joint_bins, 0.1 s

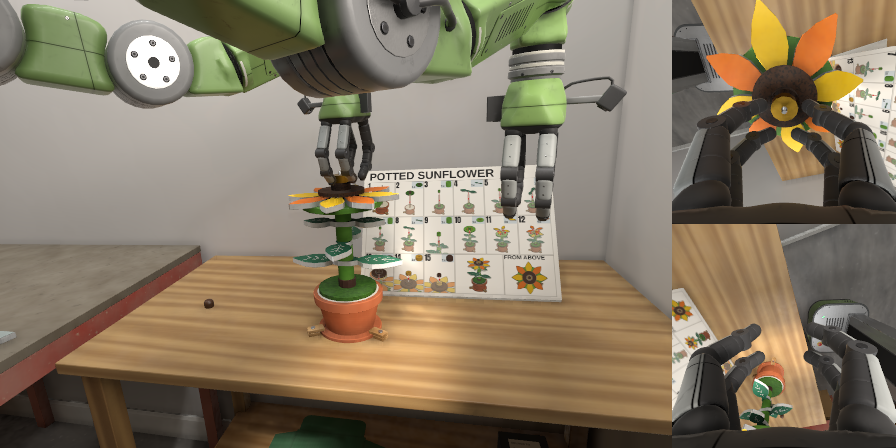R joints 20 -23 82 50 126 140 -74, 456 -337 278, 0 0 -100, -100 1 0, 49, tips 18 -33 147, 18 32 147, -18 32 146, -18 -32 147. L joints -29 13 53 44 57 -144 -98, 526 -45 301, 0 0 -100, 100 -6 0, 37, tips 19 27 147, 18 -26 147, -18 -16 144, -18 17 144. Torso joints 830. Base. Camera -102 -366 402, 84 47 -26, 47 -88 -7

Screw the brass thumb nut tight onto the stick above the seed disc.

128 128 128 128 128 128 128 99 128 128 128 128 128 128 128 128 128 128 128 128 129 129 133 118 123 135 164 74 128 128 128 128 129 128 128 128 128 128 128 128 128 128 128 128
